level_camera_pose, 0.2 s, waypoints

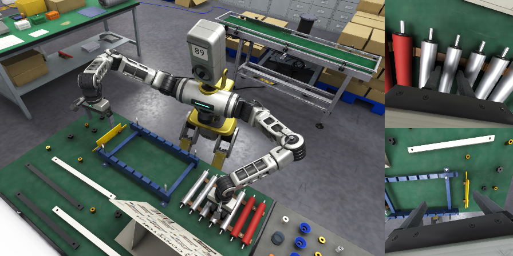R -366 738 754, 0 100 0, -91 0 42, 110. L 160 968 461, 0 100 0, -83 0 55, 39. Base. Camera 997, 3 71 70, 100 -5 0
R408684438500600500409500542110 L540742365500600500417500555039 B500500500

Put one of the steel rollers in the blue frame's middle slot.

L540744365500600500417500555039
